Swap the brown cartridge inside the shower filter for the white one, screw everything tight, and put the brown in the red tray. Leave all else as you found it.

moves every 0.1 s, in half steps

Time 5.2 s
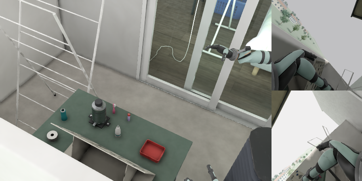C545 R614721537432487428430483569081t513490603i520589604m505590605e731731541 L567722371446486583584501555081t513510603i518411604m503411605e664776329

hold
hold
Ri501500500
Rm501500500
Ri502500500m502500500
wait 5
R502494498 L502494498
R502482498e502474506 L502482498e499488512
R502468500500500502500e502454508 L502466500500500502500e503474520
R504456500e502444510 L504454500e503462518
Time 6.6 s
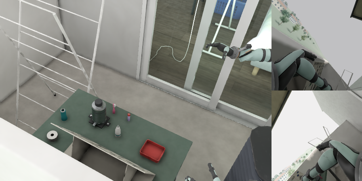C545 R614717537433486428430482569081t513490603i520589604m505590605e731725542 L567717371446486583584502555081t513510603i518411604m503411605e664773331

R504448498e502440510 L504448500e495460516
R502452498e502446508 L500452498e495460512
R498460498e500454506 L498462498e502460508
R498464500e500456506 L500466500e506460508
R500462500e500454506 L500464500e504460508
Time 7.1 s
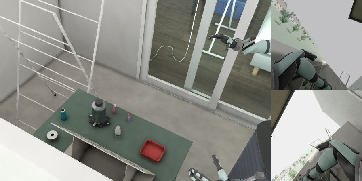C545 R614703537433486428430482569081t513490603i520589604m505590605e731711545 L568705371446486583584502555081t513510603i518411604m503411605e664762334

R500464500e500454506 L500464500e504460508
R500462500e500452506 L500464498e504460508
R500464498500500498500e500452506 L500466498e504460508
R500474498e498456504 L498474498500500498500e508462508
R498488500e498468504 L498488500e510474508
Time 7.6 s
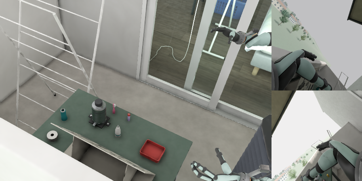C545 R614694537432486428430483569081t513490603i520589604m505590605e731698546 L567695371446486583584502555081t513510603i518411604m503411605e665751336

hold
hold
hold
hold
hold
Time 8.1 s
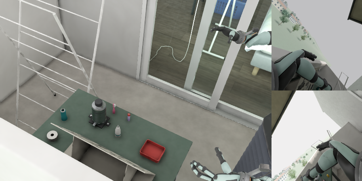C545 R614693537432486428430483569081t513490603i520589604m505590605e731696546 L567695371446486583584501555081t513510603i518411604m503411605e666749337

R500502498502500498500
R496512496510504496500
R488530491520510491500
R479550487533514485500
R473566485547516480500
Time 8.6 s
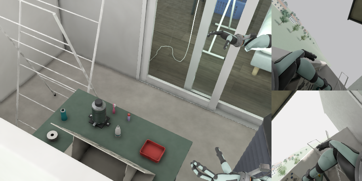C545 R610703535426506433434475570081t513490603i520589604m505590605e730701545 L567694371446486583584501555081t513510603i518411604m503411605e666749336

R471580481557516473500
R469590475566514467500e475558485
R469592471572510463500e467566480
R473588467578504462500e459566478
R480580465578498460500e453562476
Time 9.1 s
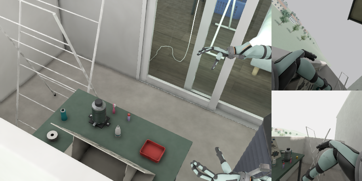C545 R602729528433566465428454552081t513490603i520589604m505590605e722719540 L567694371446486583584501555081t513510603i518411604m503411605e666749337

R484566465574494459500e447558476
R487550467570490463500e445552475
R493536474564488467500e447544478
R497522478553488472500e453534480
R499512482539490478500e461524484
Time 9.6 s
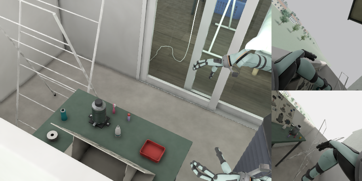C545 R600741522459591508411459517081t513490603i520589604m505590605e708733533 L567694371446486583584501555081t513510603i518411604m503411605e665750337

R501506488527494485500e472514489
R500504494512496493500e486506495
hold
R502500500500500498500
hold
